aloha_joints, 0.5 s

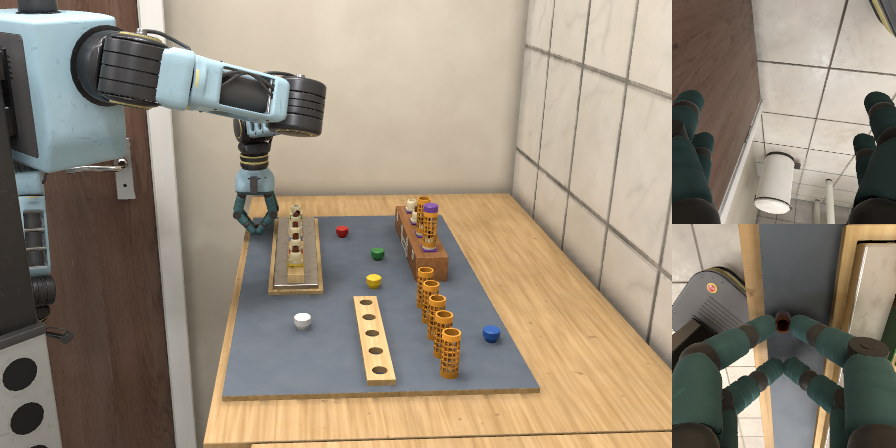R joints 74 22 -100 87 75 -74 114, 454 -47 928, 0 0 -100, 71 -70 0, 7, tips 19 -12 130, 19 11 130, -19 6 129, -19 -8 129. L joints 23 31 -128 63 -156 38 -31, 73 338 585, -11 29 -95, -68 -72 -14, 112, tips 19 66 131, 19 -66 131, -19 -66 131, -19 66 131. Torso joints 827. Base. Camera -516 -1171 1463, 69 64 -34, 68 -74 0
[0.395, 0.549, -2.236, 1.094, -2.721, 0.670, -0.543, 1.00, 0.019, 0.066, 0.131, 0.019, -0.066, 0.131, -0.019, -0.066, 0.131, -0.019, 0.066, 0.131, 1.291, 0.376, -1.737, 1.527, 1.313, -1.294, 1.987, 0.07, 0.019, -0.012, 0.130, 0.019, 0.011, 0.130, -0.019, 0.006, 0.129, -0.019, -0.008, 0.129, 0.827, 0.000, 0.000, 0.000]

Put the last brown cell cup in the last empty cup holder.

[0.396, 0.550, -2.236, 1.096, -2.721, 0.671, -0.542, 1.00, 0.019, 0.066, 0.131, 0.019, -0.066, 0.131, -0.019, -0.066, 0.131, -0.019, 0.066, 0.131, 1.412, 0.476, -1.667, 1.547, 1.432, -1.395, 1.868, 0.00, 0.019, -0.008, 0.129, 0.019, 0.004, 0.128, -0.019, 0.004, 0.128, -0.019, -0.005, 0.128, 0.827, 0.000, 0.000, 0.000]
